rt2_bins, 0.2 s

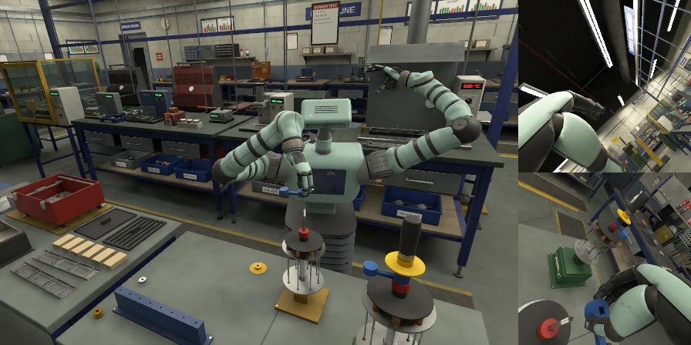R 492 -60 428, -1 0 -100, 92 40 -1, 20, tips 13 22 104, 20 54 105, 5 55 105. L -153 210 660, -38 -78 -50, 25 43 -87, 81, tips 13 10 103, 18 -89 104, 3 -90 105. Base. Camera 1262 -27 812, -90 -19 -39, -19 98 -4

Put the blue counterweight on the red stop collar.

0 125 131 116 127 128 134 240 128 128 128 128 128 128 128 128 128 128 128 128 128 128 128 0 128 128 128 128 128 128 128 128 128 128 128 128
